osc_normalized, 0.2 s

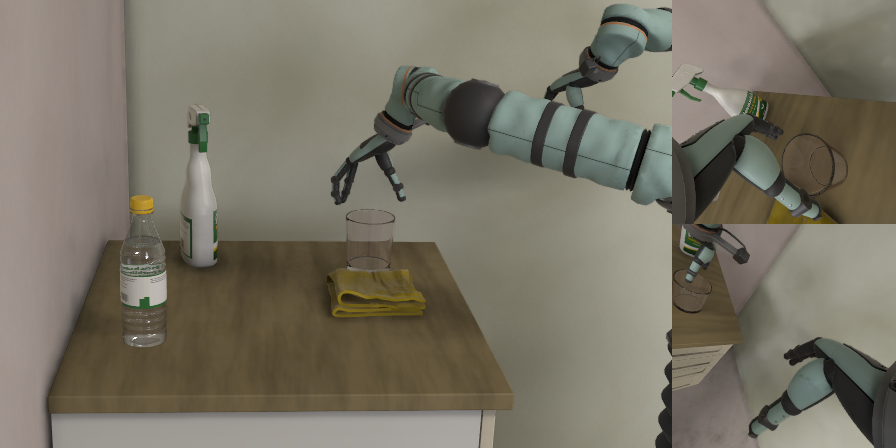R 503 11 246, 0 0 -100, 100 0 0, 81, tips 13 -10 103, 18 89 104, 3 90 105. L 653 301 129, -15 -4 -99, -82 -56 14, 81, tips 13 15 101, 17 -90 104, 3 -93 104. Camera -690 1369 627, 76 -57 -30, -59 -81 3

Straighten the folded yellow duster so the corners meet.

[0.000, 0.000, 0.000, 0.000, 0.000, 0.000, -1.00, 0.000, 0.000, 0.000, 0.000, 0.000, 0.000, 0.000, 0.000, 0.000, 0.000, 0.000, 0.000, 0.000, 0.000, 0.000, -1.00, 0.000, 0.000, 0.000, 0.003, 0.006, 0.006, -0.001, -0.003, -0.006]
